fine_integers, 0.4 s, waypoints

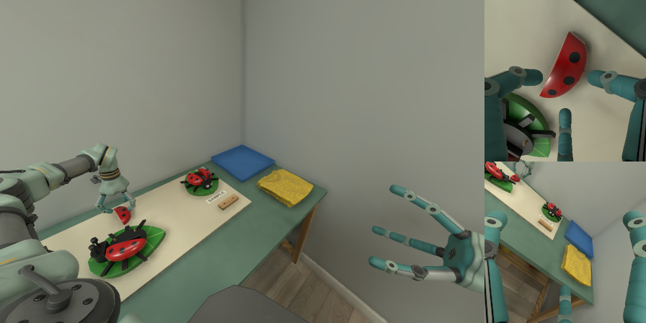R 426 -118 292, 23 97 -12, 96 -20 18, 142, tips 0 -82 147, 71 41 147, -71 41 147. L 288 716 61, -11 2 -99, 70 71 -7, 61, tips 0 38 141, 34 -19 140, -34 -19 140. Base. Camera 104 44 584, 75 40 -53, 47 -88 0
42627,-11783,29229,-13938,-13294,-14292,14210,0,-8181,14668,7070,4080,14674,-7069,4080,14674,28843,71564,6089,-11535,-28060,421,6097,0,3806,14075,3368,-1883,14030,-3358,-1947,13996,0,0,0

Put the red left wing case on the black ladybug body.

42573,-11824,29244,-13917,-13292,-14312,14210,0,-8180,14669,7068,4079,14675,-7068,4079,14675,29010,71989,2087,-11037,-28244,293,6101,0,3779,14107,3330,-1868,13970,-3314,-1919,14000,7,7,-4
